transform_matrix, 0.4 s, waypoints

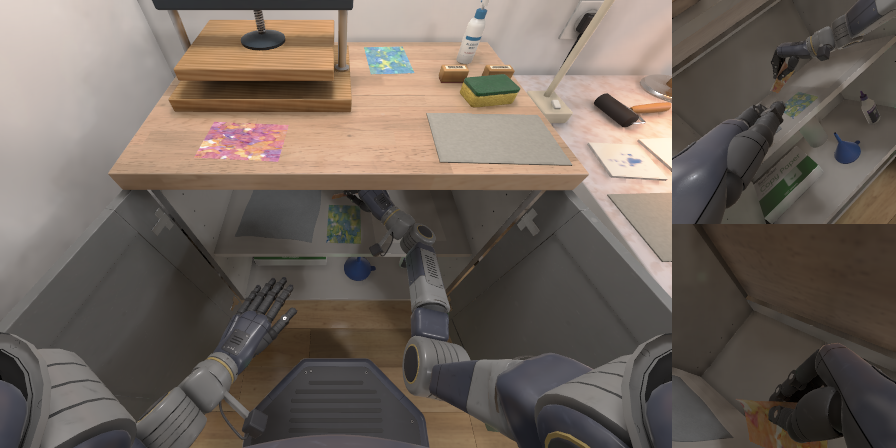R 630 -39 569, 65 56 -52, 39 34 86, 0, tips 16 39 125, 22 52 126, 3 50 126, -13 48 121, -28 49 109. L 251 134 549, 30 -20 -93, -89 30 -35, 30, tips 55 -103 75, 27 -143 97, 4 -154 102, -18 -145 98, -39 -123 86. Camera 104 1 1153, 58 0 -81, 0 -100 0
right matrix: -0.653 0.393 0.647 0.630 0.757 0.338 0.559 -0.039 0.002 0.855 -0.519 0.569; gripper: 0.000; thumb: 0.016 0.039 0.125; index: 0.022 0.052 0.126; middle: 0.003 0.050 0.126; ring: -0.013 0.048 0.121; little: -0.028 0.049 0.109
left matrix: -0.351 -0.886 0.301 0.251 -0.932 0.301 -0.201 0.134 0.087 -0.351 -0.932 0.549; gripper: 0.030; thumb: 0.055 -0.103 0.075; index: 0.027 -0.143 0.097; middle: 0.004 -0.154 0.102; ring: -0.018 -0.145 0.098; little: -0.039 -0.123 0.086

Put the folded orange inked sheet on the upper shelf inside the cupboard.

right matrix: -0.650 0.400 0.647 0.694 0.760 0.342 0.553 -0.031 0.000 0.851 -0.526 0.544; thumb: 0.020 0.073 0.107; index: 0.019 0.032 0.117; middle: 0.005 0.041 0.120
left matrix: -0.352 -0.886 0.301 0.251 -0.932 0.302 -0.200 0.133 0.087 -0.351 -0.932 0.549; little: -0.040 -0.124 0.084
